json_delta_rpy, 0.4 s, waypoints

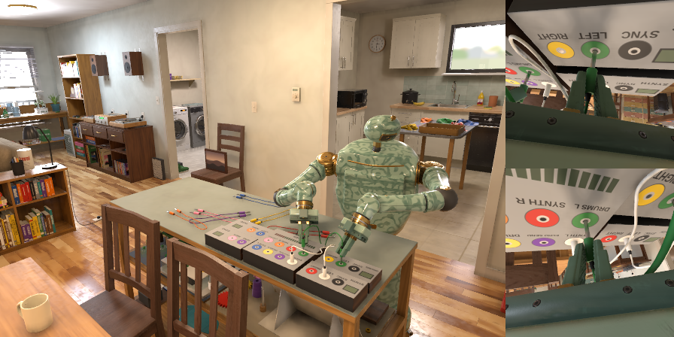R 686 -179 111, 65 20 -73, -27 96 2, 12. L 685 -33 95, 52 -36 -77, 57 82 1, 13. Base. Camera 1836 198 758, -85 -44 -28, -45 89 -3

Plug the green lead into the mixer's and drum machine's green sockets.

{"right": {"position": {"x": -0.3, "y": 0.2, "z": -6.5}, "rotation": {"roll": 0.1, "pitch": -0.2, "yaw": -0.4}, "grip": 0.00}, "left": {"position": {"x": -0.8, "y": -0.4, "z": -6.3}, "rotation": {"roll": 0.0, "pitch": 0.0, "yaw": -0.2}, "grip": 0.00}}
